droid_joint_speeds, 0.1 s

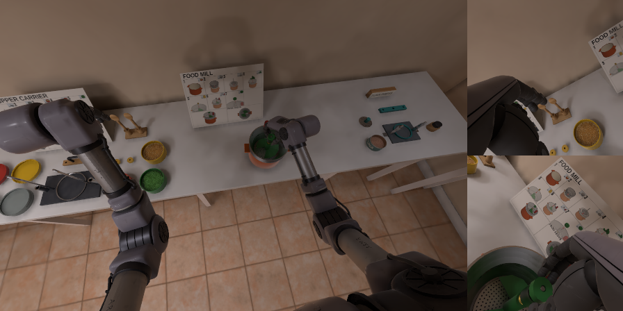R joints 13 14 92 25 -70 -18, 548 -329 192, 0 -1 -100, 95 31 -1, 34, tips 15 23 124, 23 72 125, 5 71 125, -11 40 66, -27 38 59. L joints 42 -6 102 -7 -106 -1, 601 236 462, 0 0 -100, -100 0 0, 96, tips 15 12 123, 26 -105 124, 5 -106 125, -16 -106 122, -40 -102 103. Torso joints 780. Base. Camera 215 -21 930, 38 -14 -92, -35 -94 0

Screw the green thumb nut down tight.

[0.55, 0.25, -0.71, 1.21, -0.79, -2.13, 0.64, 0.000, 0.000, 0.000, 0.000, 0.000, 0.000, 0.000, 0.000, 0.000, 0.000, 0.000, 0.000, 0.000, 0.000, 0.000, 0.00, -0.01, 0.00, -0.01, 0.00, 0.00, 0.00, 0.000, 0.000, 0.000, 0.000, 0.000, 0.000, 0.000, 0.000, 0.000, 0.000, 0.000, 0.000, 0.000, 0.000, 0.000, 0.000, 0.000, 0.000, 0.00]
